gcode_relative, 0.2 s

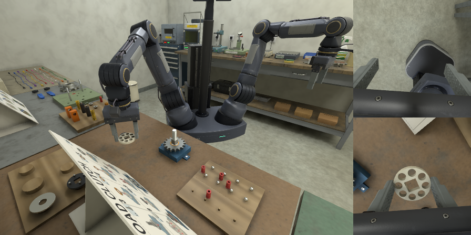R 381 -413 111, 0 -1 -100, 8 -100 1, 60. L 272 419 221, 0 0 -100, 48 -88 0, 110. Base. Camera 893 -303 464, -86 13 -49, 15 99 -1

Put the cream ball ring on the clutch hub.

T1 G91 G1 X-4.8 Y47.5 Z8.5 A0.1 B-0.1 C4.5 S54.0
